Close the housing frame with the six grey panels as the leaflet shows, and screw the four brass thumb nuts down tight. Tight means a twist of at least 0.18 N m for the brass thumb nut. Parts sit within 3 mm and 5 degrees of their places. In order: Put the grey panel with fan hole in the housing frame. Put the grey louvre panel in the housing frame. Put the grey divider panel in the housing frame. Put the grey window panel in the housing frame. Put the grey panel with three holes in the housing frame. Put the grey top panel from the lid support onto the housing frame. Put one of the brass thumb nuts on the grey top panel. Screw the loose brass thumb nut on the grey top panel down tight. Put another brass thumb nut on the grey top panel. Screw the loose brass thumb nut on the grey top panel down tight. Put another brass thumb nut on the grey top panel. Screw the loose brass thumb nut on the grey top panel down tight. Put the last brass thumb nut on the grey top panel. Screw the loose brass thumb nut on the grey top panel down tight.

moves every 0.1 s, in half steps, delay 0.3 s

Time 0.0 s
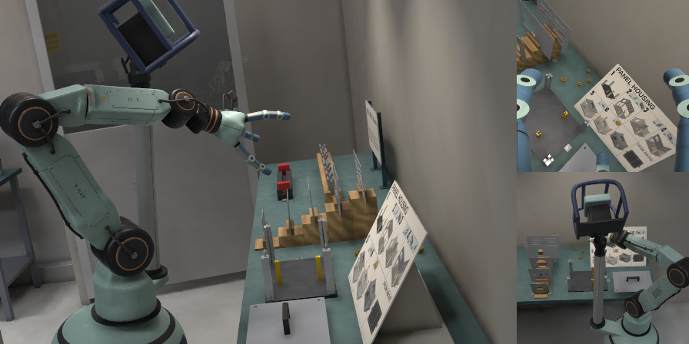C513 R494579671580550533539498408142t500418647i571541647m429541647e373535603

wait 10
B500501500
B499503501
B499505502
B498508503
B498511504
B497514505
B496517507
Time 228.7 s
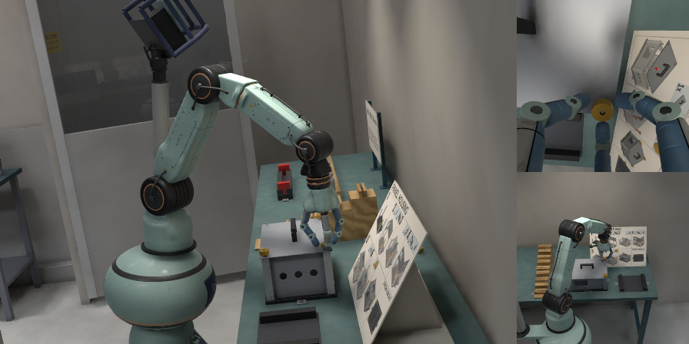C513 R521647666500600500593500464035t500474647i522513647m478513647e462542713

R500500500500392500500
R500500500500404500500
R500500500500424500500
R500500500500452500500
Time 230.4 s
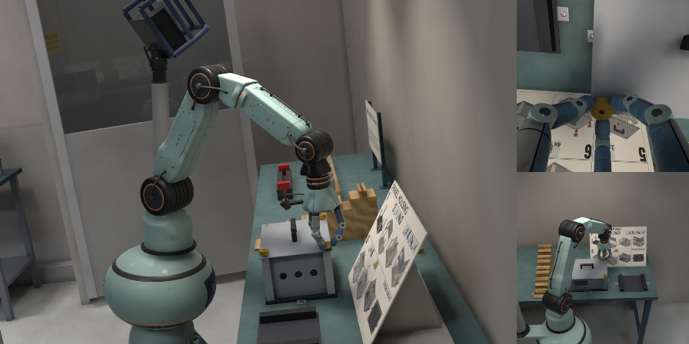C513 R521647666500600500549500587023t500480647i516509647m484509647e462542713

Ri487492494
Rt500510496
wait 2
R502500499500544500500t500513494i485490491m513492493
R502500499500590500500i485489491m514491493
R500498500500606500500t500514494i483489490m514490492
R500498500500608500500t500516492i481488488m516489490
R500500500500610500500t500518492i479487487m518487489
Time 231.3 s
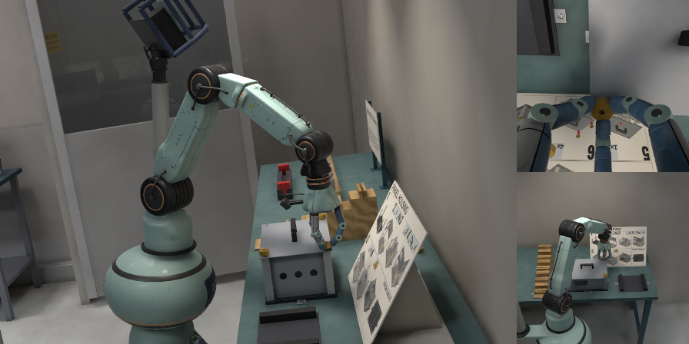C513 R521647666500600500560500580020t500482647i515509647m485509646e462542713

R500498500500610500500t500518491i478487486m519487488
R500498500500610500500
R498498501500610500500
R498498501500608500500
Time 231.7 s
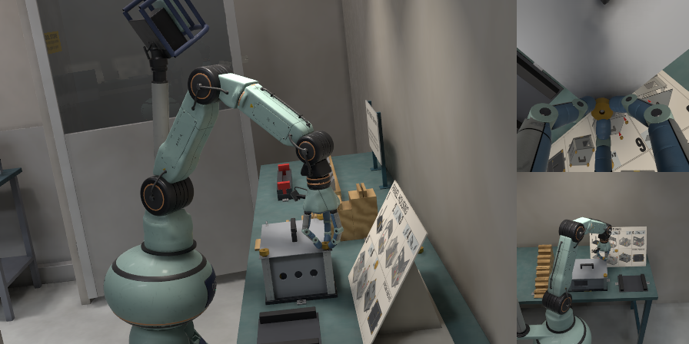C513 R521647666500600500599500511019t500482647i515508647m486509646e462542713

R499498503500602500500
R499498503500574500500
R499498503500546500500i479486486m518485487
R501498502500534500500
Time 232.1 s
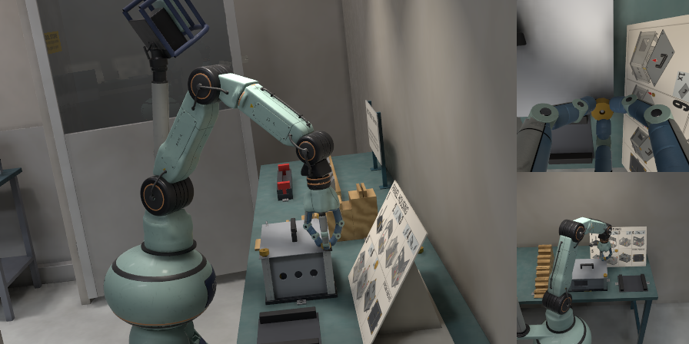C513 R521647666500600500575500433019t500482647i515509647m486509646e462542713

R499498503500532500500
R499498503500532500500
R499498503500532500500
R499498503500530500500
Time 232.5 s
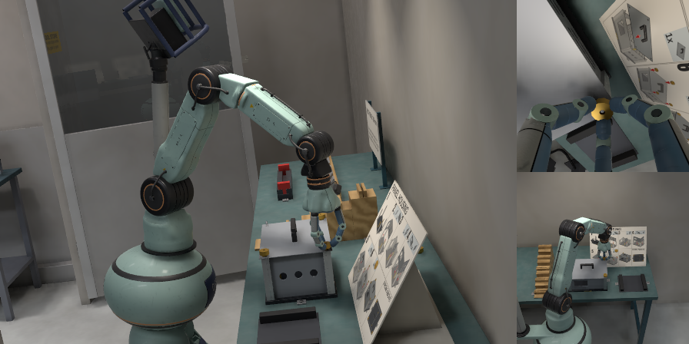C513 R521647666500600500540500408019t500482647i514509647m485509646e462543713

R499498503500530500500
R499498503500532500500
R499498503500532500500
R501498502500532500500
